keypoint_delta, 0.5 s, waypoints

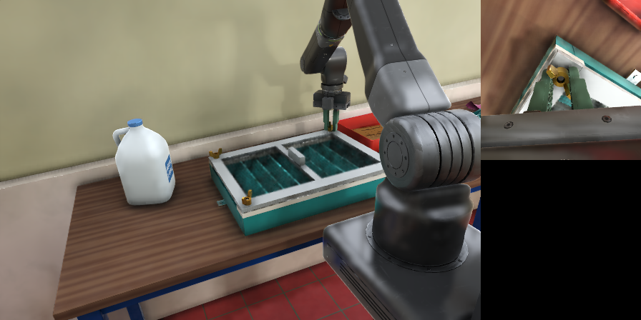R 270 442 1071, 0 100 0, 83 0 -56, 18. Base. Camera 533, -4 45 89, 100 9 0

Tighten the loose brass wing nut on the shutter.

R500500500528500499472500500 B500500500
